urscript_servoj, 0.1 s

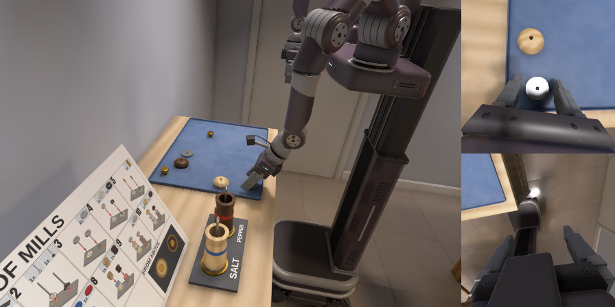R joints 7 10 47 125 -8 -2 1, 266 -211 1064, 0 0 -100, 0 -100 0, 94. L joints 41 48 76 58 132 31 -2, 365 341 871, 50 -8 -86, -15 -99 1, 60. Torso joints 924. Base. Camera 347 1103 1431, 9 -85 -52, -98 -16 8
servoj([0.1192, 0.1817, 0.8223, 2.1744, -0.1327, -0.0360, 0.0123]) # right
rq_move(0) # right
servoj([0.7212, 0.8379, 1.3202, 1.0148, 2.2990, 0.5489, -0.0355]) # left
rq_move(93) # left
set_torso([0.924])
set_base([0.000, 0.000, 0.0000])

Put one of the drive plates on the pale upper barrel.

servoj([0.1190, 0.1807, 0.8239, 2.1729, -0.1315, -0.0348, 0.0113]) # right
servoj([0.7206, 0.8723, 1.3162, 0.9861, 2.3070, 0.5495, -0.0417]) # left
set_base([0.000, 0.000, -0.0004])
